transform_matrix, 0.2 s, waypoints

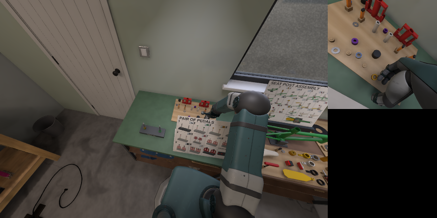R 579 84 54, -42 -5 -91, 90 12 -42, 32, tips 15 23 124, 24 71 126, 6 71 125. Base. Head 25 52. Camera 8 204 858, 56 26 -79, 42 -91 0
matrix: -0.131 0.898 -0.420 0.579 0.991 0.119 -0.055 0.084 0.001 -0.424 -0.906 0.054; gripper: 0.032; thumb: 0.015 0.023 0.124; index: 0.024 0.071 0.126; middle: 0.006 0.071 0.125
base: 0.000 0.000 0.000
head: 0.436 0.908

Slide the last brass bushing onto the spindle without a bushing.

matrix: -0.165 0.893 -0.418 0.575 0.986 0.150 -0.070 0.102 0.000 -0.424 -0.906 0.049
